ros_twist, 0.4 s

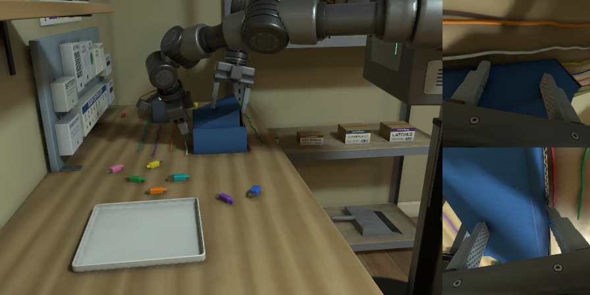R 533 -69 100, 18 23 -96, -97 -14 -21, 75. L 652 -46 48, -20 -49 -85, 13 -87 47, 65. Base. Camera 489 1053 371, 6 -94 -33, -100 -5 -2

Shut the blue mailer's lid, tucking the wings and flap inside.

right_twist: {linear: {x: -0.006, y: 0.000, z: -0.034}, angular: {x: -0.06, y: 0.42, z: 0.00}}
right_gripper: {position: 0.075}
left_twist: {linear: {x: 0.000, y: 0.000, z: 0.000}, angular: {x: 0.00, y: 0.00, z: 0.00}}
left_gripper: {position: 0.065}
cmd_vel: {linear: {x: 0.000, y: 0.000}, angular: {z: 0.000}}
